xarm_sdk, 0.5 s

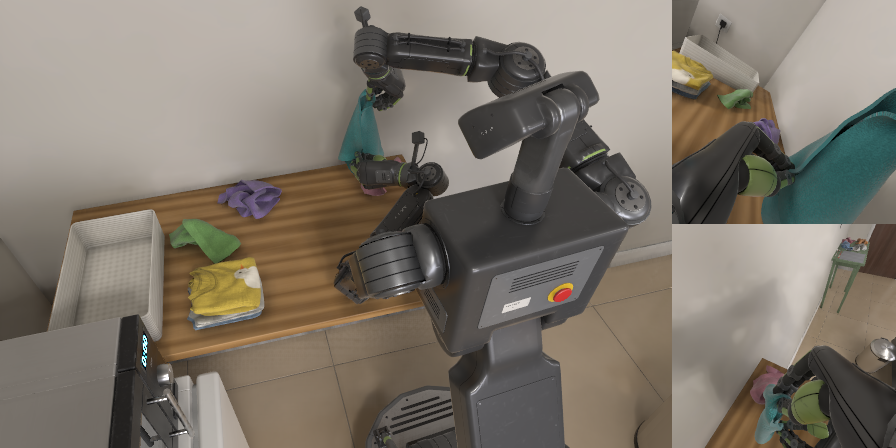R 543 65 1251, 51 25 -82, 7 -97 -24, 0, tips 9 38 125, 21 52 126, 4 54 128, -13 47 122, -28 49 110. L 528 103 1086, 97 5 -25, 5 -100 1, 0, tips 14 -40 125, 20 -52 126, 4 -50 126, -13 -47 122, -28 -49 110. Base. Camera -444 442 1863, 68 -19 -71, -29 -95 -3
right.set_servo_cartesian([542.9, 65.3, 1250.7, -163.5, -30.9, -4.3])
right.set_gripper_position(3)
right.move_thumb(9.1, 38.0, 124.6)
right.move_index(20.9, 52.1, 125.8)
right.move_middle(4.4, 54.5, 127.8)
right.move_ring(-12.6, 47.3, 121.9)
right.move_little(-27.7, 48.9, 109.5)
left.set_servo_cartesian([528.2, 103.4, 1085.9, 178.4, -75.4, 4.6])
left.set_gripper_position(0)
left.move_thumb(13.8, -40.1, 125.3)
left.move_index(20.0, -51.9, 126.0)
left.move_middle(4.2, -50.3, 125.9)
left.move_ring(-12.7, -46.7, 121.8)
left.move_little(-28.0, -49.0, 109.6)
base.move(0.0, 0.0, 0.0)

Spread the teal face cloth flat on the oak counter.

right.set_servo_cartesian([543.3, 65.9, 1250.7, -163.4, -30.9, -4.4])
right.set_gripper_position(0)
right.move_thumb(17.8, 62.4, 115.6)
right.move_index(19.9, 40.9, 121.3)
right.move_middle(4.8, 43.2, 122.6)
right.move_ring(-12.6, 47.2, 121.9)
right.move_little(-27.6, 48.9, 109.5)
left.set_servo_cartesian([528.7, 104.0, 1085.6, 178.5, -75.3, 4.5])
left.move_thumb(17.6, -64.1, 115.8)
left.move_index(19.4, -38.3, 121.1)
left.move_middle(4.7, -43.6, 122.3)
left.move_ring(-12.7, -46.6, 121.8)
